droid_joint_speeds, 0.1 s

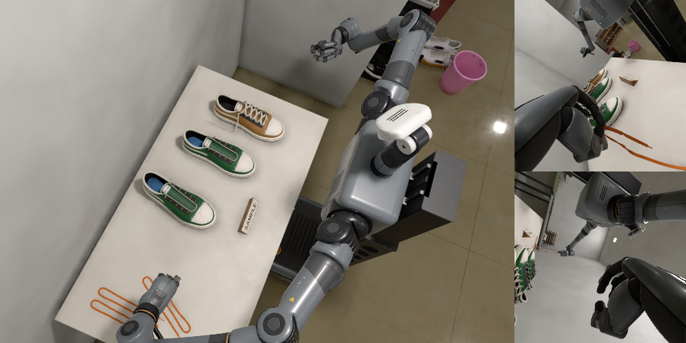R joints 42 112 -108 95 31 109 -33, 357 -448 245, 79 61 -7, -50 70 51, 4, tips 18 32 108, 25 60 109, 6 44 75, -13 40 67. L joints 54 95 -80 59 -20 95 43, 476 500 222, 20 -23 -95, 17 97 -20, 0, tips 18 -39 108, 24 -50 110, 6 -45 63, -14 -43 56. Torso joints 658. Base. Camera 324 526 1452, 3 -35 -93, -92 -38 11

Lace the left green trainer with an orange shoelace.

[0.00, -0.01, 0.01, -0.01, 0.01, -0.01, 0.01, 0.96, 0.000, 0.000, 0.000, 0.000, 0.000, 0.000, 0.000, 0.000, 0.000, 0.000, 0.000, 0.000, 0.05, 0.32, 0.22, 0.18, 0.53, 0.20, 0.47, 1.00, 0.000, 0.000, 0.000, 0.000, 0.000, 0.000, 0.000, 0.000, 0.000, 0.000, 0.000, 0.000, 0.000, 0.000, 0.000, 0.00]
